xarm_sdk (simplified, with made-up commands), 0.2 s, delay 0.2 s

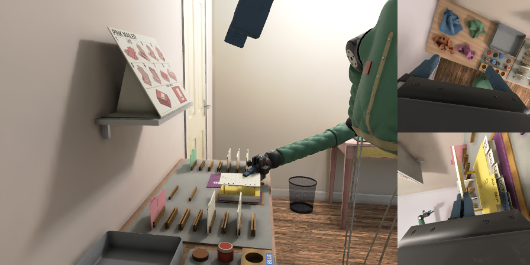R 518 -290 98, 64 75 -15, -2 -19 -98, 4. L 586 762 604, 36 2 -93, 4 -100 0, 110. Base. Camera 599 1050 573, 9 -97 -21, -100 -9 -1
right.set_servo_cartesian([517.5, -289.9, 97.8, -98.8, -6.2, -39.8])
right.set_gripper_position(30)
left.set_servo_cartesian([586.2, 761.6, 604.4, -179.9, -21.2, 2.5])
left.set_gripper_position(850)
base.move(0.0, 0.0, 0.0)

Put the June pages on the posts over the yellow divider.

right.set_servo_cartesian([518.0, -289.9, 81.6, -98.8, -6.2, -39.8])
right.set_gripper_position(0)
left.set_servo_cartesian([586.4, 761.7, 604.2, -179.9, -21.2, 2.5])
